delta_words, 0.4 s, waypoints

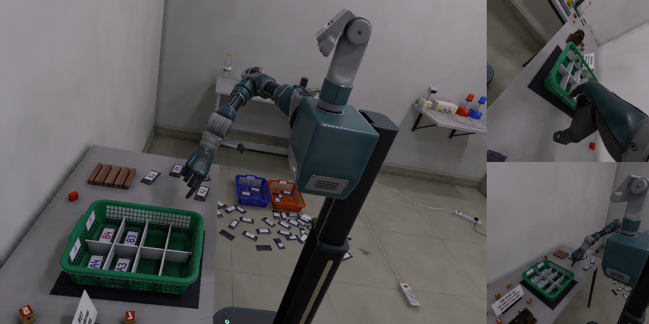R -38 651 921, -31 95 4, -7 2 -100, 54, tips 15 0 124, 15 94 125, 6 43 74, -10 40 66, -21 39 59. Base. Camera 784, 10 49 87, 98 -21 0

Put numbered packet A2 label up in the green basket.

R right 30 down 16 away 113 tipnear 1 cw 3 close 1t500500500i500500500m500500500r500500500l501500500
